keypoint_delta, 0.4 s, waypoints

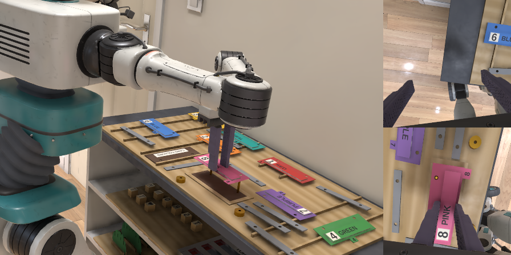R 127 525 1154, 2 100 1, -80 3 -60, 27. L -233 446 1586, 0 100 0, 79 0 -61, 128. Base. Camera 1399, 4 35 94, 99 -11 0

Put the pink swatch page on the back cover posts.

R500511500493501495506501505 L500500500
